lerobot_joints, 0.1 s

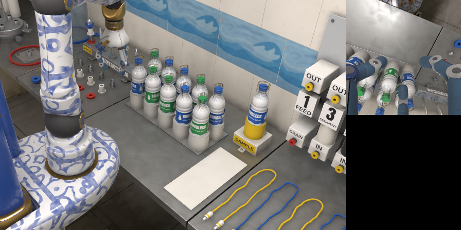R joints -38 -1 -11 116 0 65 -53, 356 154 301, -1 0 -100, 17 99 0, 60, tips 0 -38 147, 33 19 147, -33 19 147. Torso joints 581. Base. Camera -341 -814 1027, 56 55 -62, 72 -69 4
{"j1.pos": -38.0, "j2.pos": -0.7, "j3.pos": -10.9, "j4.pos": 116.3, "j5.pos": 0.0, "j6.pos": 65.1, "j7.pos": -53.3, "grip.pos": 42, "thumb_x.pos": 0.0, "thumb_y.pos": -37.8, "thumb_z.pos": 146.8, "index_x.pos": 32.7, "index_y.pos": 18.8, "index_z.pos": 146.6, "middle_x.pos": -33.0, "middle_y.pos": 18.5, "middle_z.pos": 146.6, "t1.pos": 580.6, "forward.pos": 0.0, "left.pos": 0.0, "turn_left.pos": 0.0}

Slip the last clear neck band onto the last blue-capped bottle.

{"done": true}
